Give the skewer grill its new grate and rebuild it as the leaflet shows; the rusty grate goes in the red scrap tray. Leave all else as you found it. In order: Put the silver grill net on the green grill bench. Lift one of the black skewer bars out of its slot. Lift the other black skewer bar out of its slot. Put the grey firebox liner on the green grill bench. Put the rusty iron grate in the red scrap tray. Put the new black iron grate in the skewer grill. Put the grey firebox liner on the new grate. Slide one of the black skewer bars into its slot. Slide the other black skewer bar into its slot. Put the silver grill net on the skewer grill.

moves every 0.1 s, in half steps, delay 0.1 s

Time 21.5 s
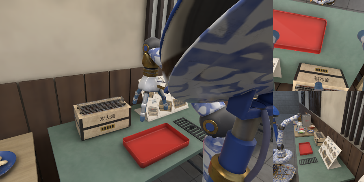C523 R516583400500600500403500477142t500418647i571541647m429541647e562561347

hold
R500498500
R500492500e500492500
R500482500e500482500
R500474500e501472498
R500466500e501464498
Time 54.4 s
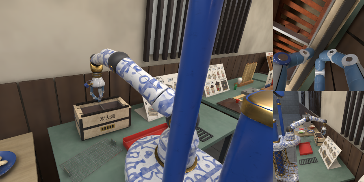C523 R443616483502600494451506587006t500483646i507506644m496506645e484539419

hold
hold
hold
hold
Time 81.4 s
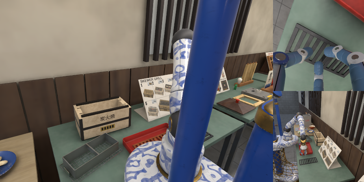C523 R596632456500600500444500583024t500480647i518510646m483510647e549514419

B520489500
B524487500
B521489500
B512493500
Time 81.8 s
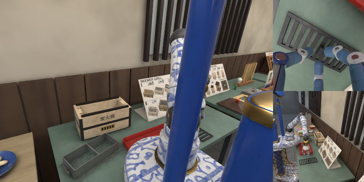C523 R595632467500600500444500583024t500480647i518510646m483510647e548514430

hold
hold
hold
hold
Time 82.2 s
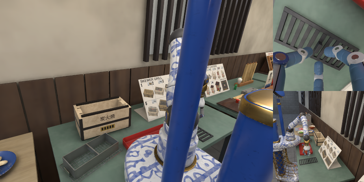C523 R595632468500600500444500583024t500480647i518510646m483510647e548514431

hold
hold
R502516509
R506532520
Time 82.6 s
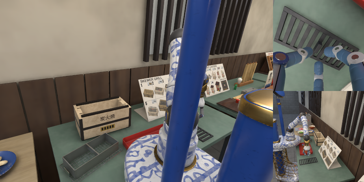C523 R595632468500600500444500583024t500480647i518510646m483510647e548514431

R509548526
R511556527
R507554518
R502548509
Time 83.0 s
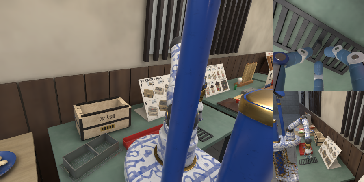C523 R597644474500600500444500583024t500480647i518510646m483510647e552524438

R502538502
R500528500
R500514500
hold
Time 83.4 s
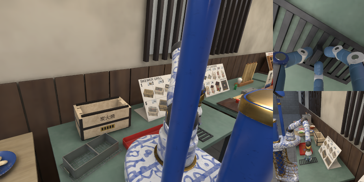C523 R597651474500600500444500583024t500480647i518510646m483510647e554527441

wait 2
Rt500505500i496498500m504497500
hold
Rt500503500m504497500
R500500500t500499499i496498500m505497500
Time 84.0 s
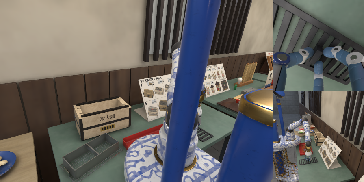C523 R597650474500600500444500583018t500482647i515509646m486508647e554527441

Ri496498500m505497500
Ri496498500
Ri496497500m505496499
Ri500499500m506496499
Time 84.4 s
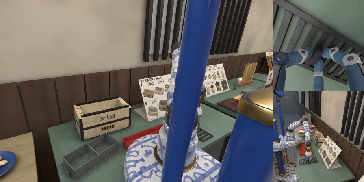C523 R597651474500600500444500583015t500481646i512507647m489507647e554527441

hold
Rm506496499
Rt500509496i487492493m511492492
Rt500518491i476486483m521485482
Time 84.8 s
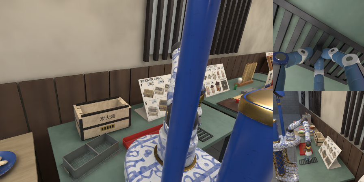C523 R597651474500600500444500583012t500480646i511507647m493506648e554527441

Rt500525486i470482475m527481474
hold
Ri474484477
hold
Rm526483475
Rt500523487
hold
R500486500
R500468500
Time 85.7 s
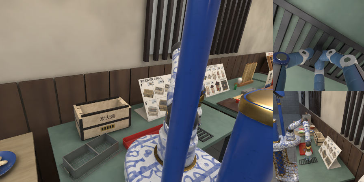C523 R597651474500600500444500583005t500483646i506505645m496505645e554527440

R492448498500498500500
R478436496500496500500e468464477
R460438494500490500500e461460473
R442446492498478500500
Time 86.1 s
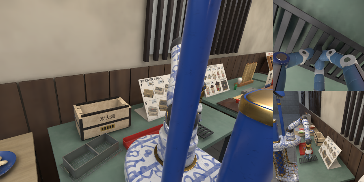C523 R595642474500600500443500582005t500483646i506505645m496505645e550522437

R424450490498468500500
R411450487500464500500
R400446487500462500500
R401446485498464500500
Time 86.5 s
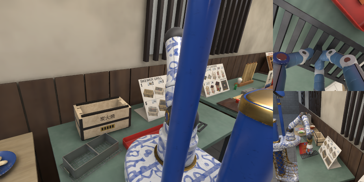C523 R580632472500600501427500568005t500483646i506505645m496505645e541511429

R401446485498464500500
R400446487498464502500
R399444487498462502500
R399446487500464500500
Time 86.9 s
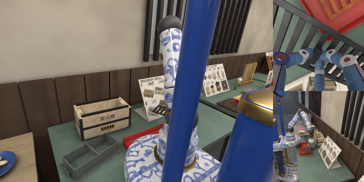C523 R559621469500600500411500546005t500483646i506505645m496505645e532502416

R401448485500464500500
R402452488500462500500e481482453
R409458487498462502500e483488462
R411464487498462502500
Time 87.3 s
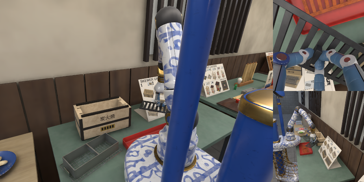C523 R538611467501600501402501520005t500483646i506505645m496505645e527496404

R413470488500464500500
R404474488500466500500
R399478487500468500500
R393482486500468502500
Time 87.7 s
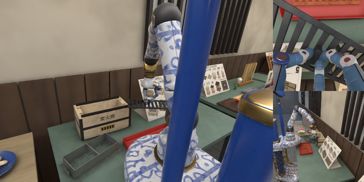C523 R518605464501600500400501494005t500483646i506504645m496505645e524495398

R391490483500468502500
R391496485500466502500
R393500486500466500500
R399504487500468500500
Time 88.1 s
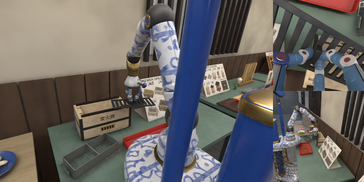C523 R491603461500600500406500466005t500483646i506505645m496505645e516497398

R415506488500472502500
R437504491500478502500
R464498495502488502500
R486496497
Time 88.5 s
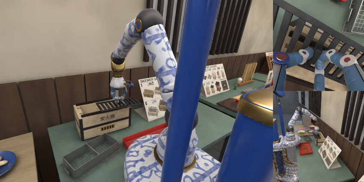C523 R476605459500600500413500450005t500483646i506505645m496505645e511500399

hold
R502494500500500500500
hold
hold
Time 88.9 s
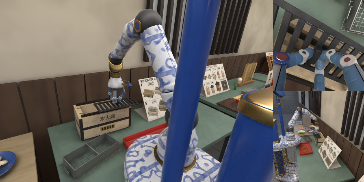C523 R474605459500600500414500448005t500483646i506505645m496505645e510500399

hold
hold
R502496498
hold
hold
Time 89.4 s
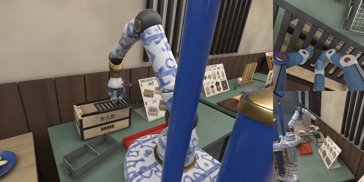C523 R474605459500600500414500448005t500483646i506505645m496505645e510500399

hold
R483496505501500496500
R465498509501500494500e462522506
R446502515500500490500e449532512
R435504517500500488500
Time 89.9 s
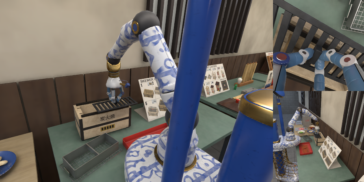C523 R469606460503600500414503449005t500483646i506504645m496505645e504504401

R431504518500500488500
R431504518500502490500
R444502513502502492500
R459504510501500494500
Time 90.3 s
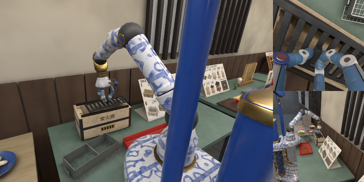C523 R457607464511599500414509449005t500483646i506505645m496505645e495512405

R478508506
R493514503
R500510502500504500500
R499502504502508500500
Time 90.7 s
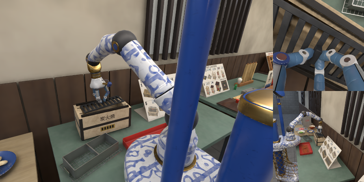C523 R451610466514599500415512449005t500483646i506505645m496505645e490518407

R500500502505506503500
R501504496509502506500
R498504491509498504500
R491500492505494503500
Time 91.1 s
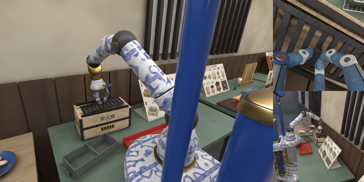C523 R451613466511599503413511453005t500483646i506504645m496505645e490517405

R493504494501496504500
R500512498498498508500
R502512500496498507500m526483476
R502506500494500507500
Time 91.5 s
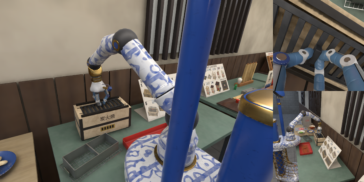C523 R450615466508600505414509451005t500482646i506504644m496504645e491516406

R500500500497500505500
R500498498
hold
hold
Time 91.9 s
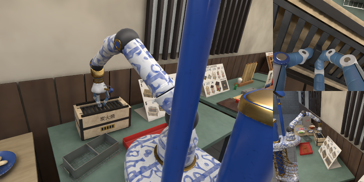C523 R450616466504600502414505450005t500482646i506504644m496504645e492516407

R500508500
R502522500
R502534500
R502538500i474484478
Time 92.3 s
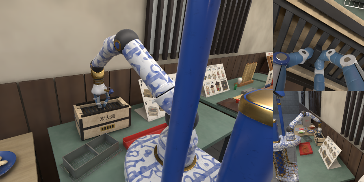C523 R450620466504600502414505450005t500482646i506504644m496504645e491518408

R502538500
R500532500502500502500e487516503
R500522498
R500514500
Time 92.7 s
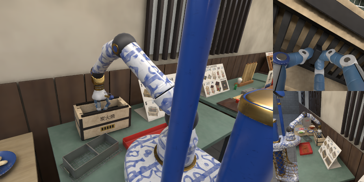C523 R450629466503600503414504450005t500482646i506504645m496504645e489521410

R502504500
hold
R500496500
hold
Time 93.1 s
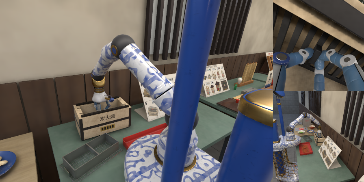C523 R450631466503600503413504450005t500482646i506504644m496504645e489522410

R500500500t500518490i480488484m520487483
Rt500506497i492495495m508495495
Rt500499500i501500500m499500500
Rt500499500i501501500m499501500
Rt500499500i501501500m499501500
Rt500498500i501501500m499501500
Rt500496500i503501500m497501500
hold
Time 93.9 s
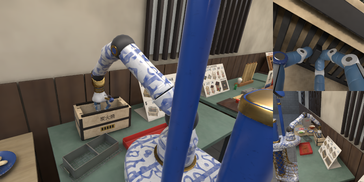C523 R450631466503600503413504450012t500478646i509506645m493506646e488522410

Rt500499500i503501500m497501500
Rt500502500i502501500
Rt500504500i504502500m496502500
Ri505503501m493503500
Rm493503500
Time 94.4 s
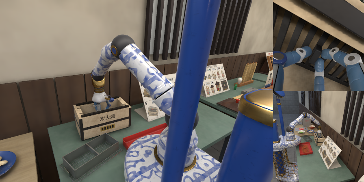C523 R450631466503600503413504450017t500479646i513508645m489508646e488522410

Ri503502501m494502501
hold
R500496500
R500480500
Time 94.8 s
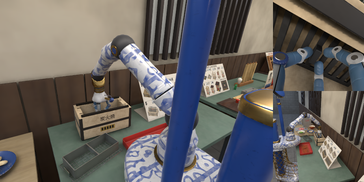C523 R450631466503600503413504450023t500479646i516510646m483510646e488522410

R500460500
R500438498i501500500
R502422498
R501416494
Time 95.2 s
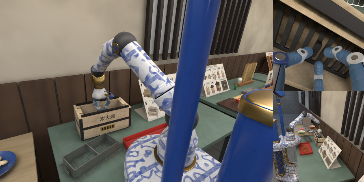C523 R450621466503600503413504450024t500480646i517510646m483510647e492516407

R500420482498498500500
R502444449498494500500
R505468417498488500500
R507484399498484500500
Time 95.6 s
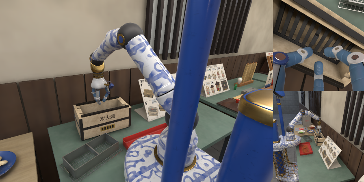C523 R451607458503600503415504447024t500480646i517510646m483510647e498507399

R506496395498484500500
R506508395498484500500e523468448
R506518395498484502500e518474453
R505528397496484501500
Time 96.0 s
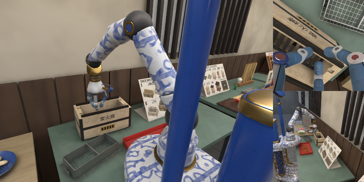C523 R452606439502600503421503439024t500480646i517510646m483510647e502501390

R507538399496484499500
R506548405498484500500
R504556411498486502500
R505560419498488502500
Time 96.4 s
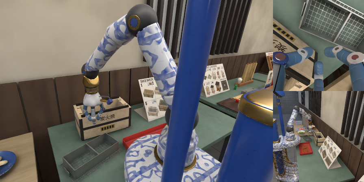C523 R453614417501600502429502430024t500480646i517510646m483510647e504498383

R504560431498488502500
R504548450498490500500
R503534468498494500500
R501516486
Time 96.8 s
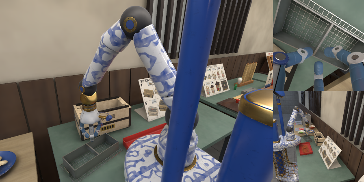C523 R453626402501600501435501424024t500480646i517510646m483510647e500500380

hold
hold
hold
R498514500
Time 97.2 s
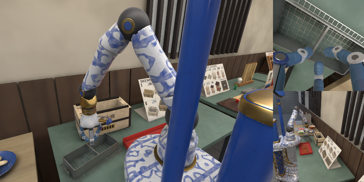C523 R453629401500600500436500423024t500480646i517510646m483510647e499501380

R496530497500498502500
R496542499
R498546500
R500544500
